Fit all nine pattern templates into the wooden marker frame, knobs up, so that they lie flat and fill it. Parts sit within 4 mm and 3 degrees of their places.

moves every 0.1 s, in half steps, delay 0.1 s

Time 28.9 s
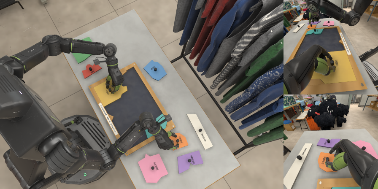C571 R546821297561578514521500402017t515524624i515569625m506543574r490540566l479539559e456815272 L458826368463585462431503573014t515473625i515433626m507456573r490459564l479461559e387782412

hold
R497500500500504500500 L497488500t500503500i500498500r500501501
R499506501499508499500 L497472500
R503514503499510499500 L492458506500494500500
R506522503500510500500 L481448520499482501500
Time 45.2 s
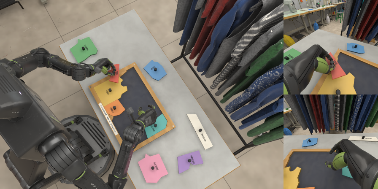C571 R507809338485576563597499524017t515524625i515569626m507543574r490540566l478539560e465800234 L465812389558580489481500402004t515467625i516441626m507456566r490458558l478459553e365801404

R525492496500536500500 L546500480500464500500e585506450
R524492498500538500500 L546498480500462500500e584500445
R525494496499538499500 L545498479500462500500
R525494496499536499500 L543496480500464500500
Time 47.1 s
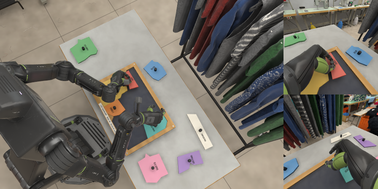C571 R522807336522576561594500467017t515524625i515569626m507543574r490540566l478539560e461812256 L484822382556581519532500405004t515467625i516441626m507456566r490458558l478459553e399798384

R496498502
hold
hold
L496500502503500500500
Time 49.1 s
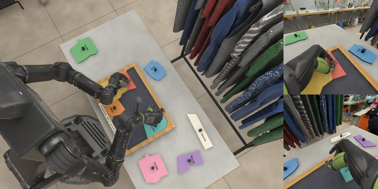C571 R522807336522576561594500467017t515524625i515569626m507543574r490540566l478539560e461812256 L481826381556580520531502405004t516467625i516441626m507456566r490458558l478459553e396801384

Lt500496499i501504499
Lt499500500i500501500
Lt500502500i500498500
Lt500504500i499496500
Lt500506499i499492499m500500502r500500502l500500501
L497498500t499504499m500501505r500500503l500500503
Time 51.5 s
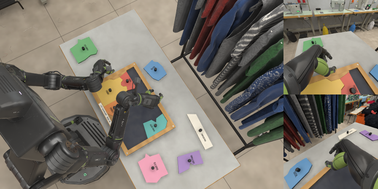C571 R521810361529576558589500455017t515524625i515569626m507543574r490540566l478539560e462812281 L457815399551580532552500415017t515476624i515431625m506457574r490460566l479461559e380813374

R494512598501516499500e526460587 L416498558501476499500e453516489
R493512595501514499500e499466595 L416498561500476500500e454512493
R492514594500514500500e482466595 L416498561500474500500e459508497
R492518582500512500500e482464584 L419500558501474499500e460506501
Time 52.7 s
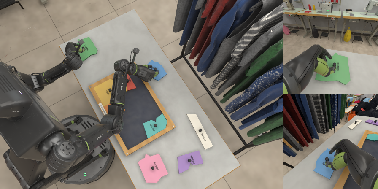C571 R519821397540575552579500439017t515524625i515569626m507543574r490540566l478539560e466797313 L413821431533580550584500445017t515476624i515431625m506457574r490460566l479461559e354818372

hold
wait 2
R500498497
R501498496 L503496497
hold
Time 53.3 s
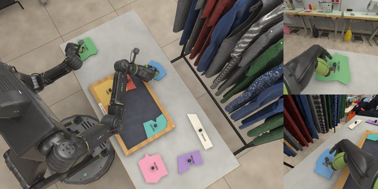C571 R519821397540576552579500439017t515524625i515569626m507543574r490540566l478539560e466797313 L413821431533580551584500446017t515476624i515431625m506457574r490460566l479461559e354818372

hold
R503508503
R506520505
R507522507e506490508
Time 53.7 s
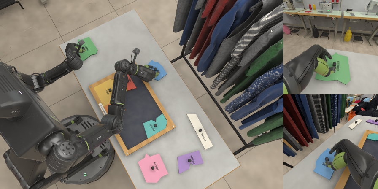C571 R520823397540576552579500439017t515524625i515569626m507543574r490540566l478539560e466797313 L413821430533580551584500446017t515476624i515431625m506457574r490460566l479461559e354818372

R507522507e512486508
R507516507e507488507
R504510504
hold
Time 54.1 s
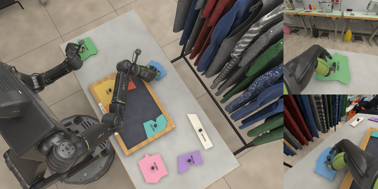C571 R521828399540576552579500439017t515524625i515569626m507543574r490540566l478539560e467794315 L413821431533580551584500446017t515476624i515431625m506457574r490460566l479461559e354818372

hold
Rt500507500i500495500
hold
Rt500507500i500494500
Rt499506500i500494500
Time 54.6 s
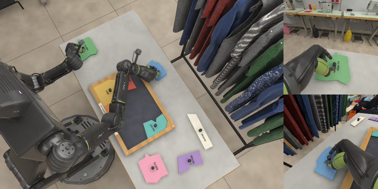C571 R521828399540576552579500439010t516529625i515565626m507543574r490540566l478539560e467794315 L413821430533580551584500446017t515476624i515431625m506457574r490460566l479461559e354818372

Rt499506500i500494500
Rt500506500i501494500
Rt501504498i501496498
Rt501508497i501492497m500500498r500500498l501501498
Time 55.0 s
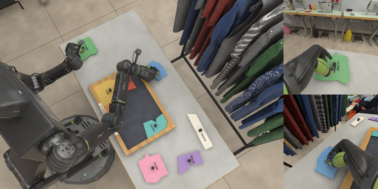C571 R521828399540576552579500439004t515533626i515561626m507543574r490540566l478539560e467794315 L413821431533580551584500446017t515476624i515431625m506457574r490460566l479461559e354818372

Rm500500497r500500497
Rt500509498i501492498m500500497r500500497l501500497
Rm500500497r500500497l500500498
hold
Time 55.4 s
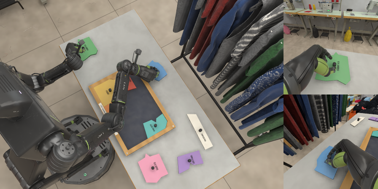C571 R521828399540576552579500439003t515534625i515560626m507543571r490540563l479540557e467794315 L413821431533580551584500446017t515476624i515431625m506457574r490460566l479461559e354818372

Rm500500497r500500497l500500498
hold
R500486497m500500497r500501498l500501498
R500468497
R498444496500498500500
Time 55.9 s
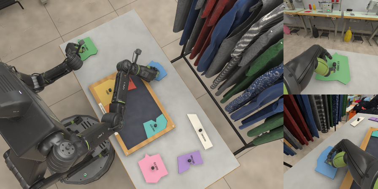C571 R521827399540576552579500439003t515534625i515560626m507544568r490540560l479540554e467794315 L413821431533580551584500446017t515476624i515431625m506457574r490460566l479461559e354818372

R493430490500492500500t502508498m500501499r499501499l500501499
R485438475501480501500
R476462461501470501500e532524431
R473482456500464500500
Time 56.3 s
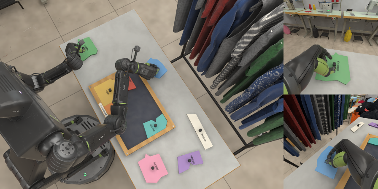C571 R519815397536576555584500445003t515534625i515560626m507544566r490542558l478541553e470795310 L413821431533580551584500446017t515476624i515431625m506457574r490460566l479461559e354818372

R472494454500462500500
R473498456500462500500
R472498457501462499500
R469498457500462500500e522502414
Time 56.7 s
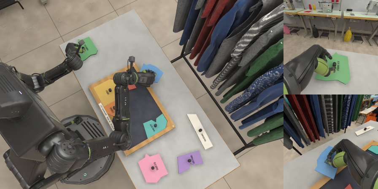C571 R513813388520576562595500470003t515534625i515560626m507545566r490542558l478541553e476800292 L413821430533580551584500446017t515476624i515431625m506457574r490460566l479461559e354819372

R469498457500462500500
R472498457501462501500
R472500457501462501500
R473498458500462500500
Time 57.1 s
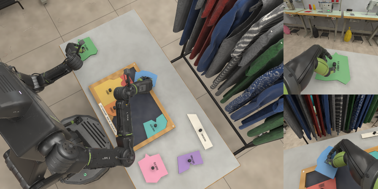C571 R506813378501576565600500499003t515534625i515560626m507545566r490542558l478541553e480800274 L413821430533580551584500446017t515476624i515431625m506457574r490460566l479461559e354818372

R472496460500462500500
R472496460501462501500
R472498460501462501500e522458430
R472498460500462500500e522452436
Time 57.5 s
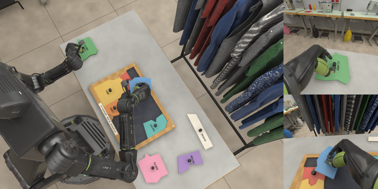C571 R499813370482575563596500528003t515534625i515560626m507545566r490542558l478541553e484795257 L413821430533580551584500446017t515476624i515431625m506457574r490460566l479461559e354818372

R472496460500462500500e519450441
R472496460500462500500e515448446
R472500463500464500500e514448453
R476520470499472501500
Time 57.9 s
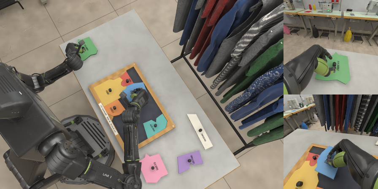C571 R492813360465576555584499554003t515534625i515560626m507545566r490542558l478541553e488784244 L414821430533580551584500446017t515476624i515431625m506457574r490460566l479461559e355819372

R484538477499480501500
R490538488500488500500
R496530496
R497516500
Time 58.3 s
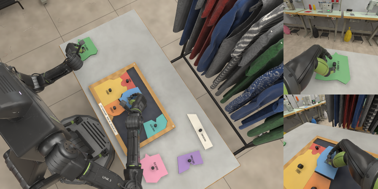C571 R488819355456576548574500567003t515534625i515560626m507545566r490542558l478541553e489780239 L414821430533580551584500446017t515476624i515431625m506457574r490460566l479461559e354818372

R497506500
R497500500
hold
hold
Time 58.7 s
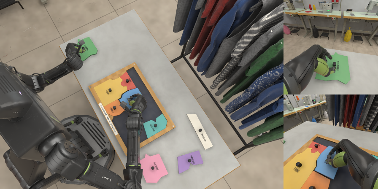C571 R488822355456576548574500567003t515534625i515560626m507545566r490542558l478541553e488781239 L414821430533580551584500446017t515476624i515431625m506457574r490460566l479461559e354818372

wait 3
R497496503
hold
R497498500
hold
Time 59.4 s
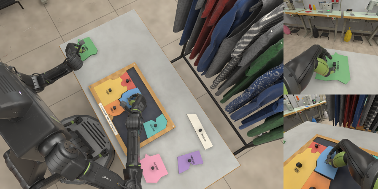C571 R488822356456576548574500567003t515534625i515560626m507545566r490542558l478541553e488781239 L414821430533580551584500446017t515476624i515431625m506457574r490460566l479461559e354818372

hold
R497500500501502499500
R496504502501506499500
R496506502
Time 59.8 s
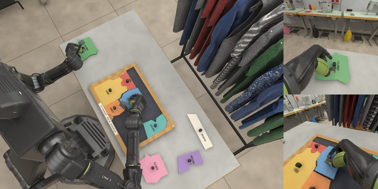C571 R488823356457576549575499566003t515534625i515560626m507545566r490542558l478541553e488781239 L414821430533580551584500446017t515476624i515431625m506457574r490460566l479461559e354818372

R497504500
R500504500
R497504500
R494502500
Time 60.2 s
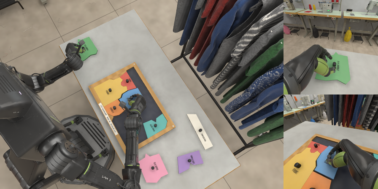C571 R488824356458576550576499565003t515534625i515560626m507545566r490542558l478541553e487783239 L413821430533580551584500446017t515476624i515431625m506457574r490460566l479461559e354818372

R493500502
R492498503
R489498503
R490498502
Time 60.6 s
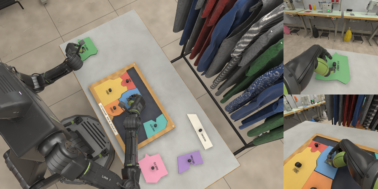C571 R487825356458576550576499565003t515534625i515560626m507545566r490542558l478541553e486784240 L413821430533580551584500446017t515476624i515431625m506457574r490460566l479461559e354818372

R494502500
R496504499
R497506500
hold
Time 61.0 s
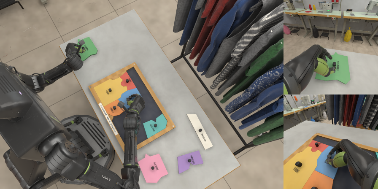C571 R486826356458576550576499565003t515534625i515561626m507545566r490542558l478541553e486785240 L414821430533580551584500446017t515476624i515431625m506457574r490460566l479461559e354818372

hold
Rt501506498i501494498
Rt500502499i500498499
Rt500499500i500501500
Rt500497500i500503500
Rt500495500i499505500
Rt500493500i499506500m500500502r500499503l501499502
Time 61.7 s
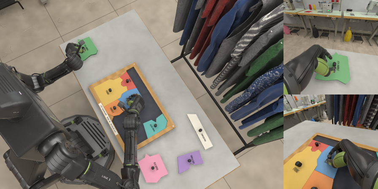C571 R486826356458576550576499565006t515533625i515563626m507545566r490542558l478541553e486785240 L413821430533580551584500446017t515476624i515431625m506457574r490460566l479461559e354818372

Rt500495500i500503500m499501504r500499505l500499504
Rm499499506r500500504l500500503
Rr500501503l500500502
Ri500499500m500499504r500500502l500500502
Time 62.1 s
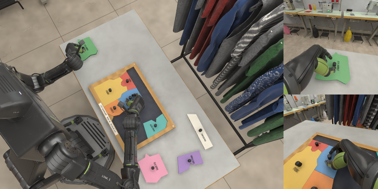C571 R486826356458576550576499565014t515527625i515568626m506545570r490541563l478541556e486785240 L413821430533580551584500446017t515476624i515431625m506457574r490460566l479461559e354818372

Rr500499503
Rt500501500m500500502r500500502
Rr500500501l501499501
R499496499t500498500i500502500
R499480499
R501460499501502499500
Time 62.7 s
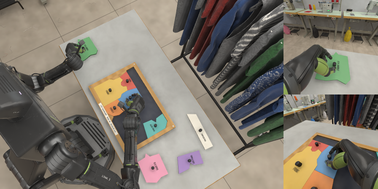C571 R486826356458576550576499565013t515527625i515567626m506543574r490541566l478540559e486785240 L413821430533580551584500446017t515476624i515431625m506457574r490460566l479461559e354818372

R512450492500510500500
R523448484500520500500
R535468478500530500500
R543488474500536500500
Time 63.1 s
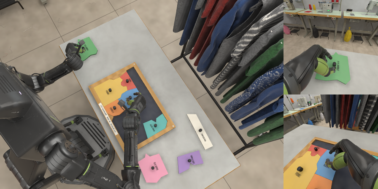C571 R489817355462576553581499559016t515525625i516569626m506543574r490541566l479540559e486782238 L413821430533580551584500446017t515476624i515431625m506457574r490460566l479461559e354818372

R544498473500538500500
R543498474500538500500
R544498476500538500500
R544500476499538499500e490514499
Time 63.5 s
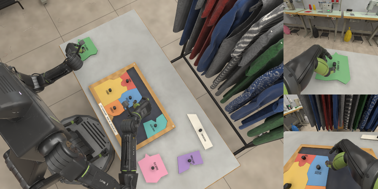C571 R500815349478575562594499534016t515525625i516569626m506543574r490541566l479540559e483785234 L413821430533580551584500446017t515476624i515431625m506457574r490460566l479461559e354818372

R543500474499538499500
R543498474500538500500
R544498476500536500500
R544498476499536499500
